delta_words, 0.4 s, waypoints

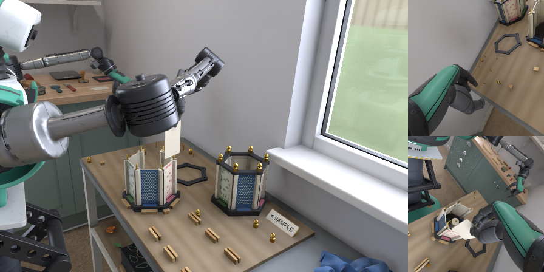R -79 334 906, -2 100 1, -84 -3 54, 0, tips 16 41 124, 21 55 124, 4 53 124, -10 41 66, -21 39 60. L -318 399 1304, -1 100 0, -100 -1 0, 20, tips 15 -22 124, 15 -72 125, 6 -43 74, -9 -40 66, -22 -39 59. Base. Camera 637, 2 38 92, 100 -4 0

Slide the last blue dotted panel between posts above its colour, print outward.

R left 55 up 9 away 68 tipaway 1 cw 31t501508497i500494498m500496498r500500500l500500499 L right 0 close 1t500499500i500500500m500500500r500500500l500500500 B500500500
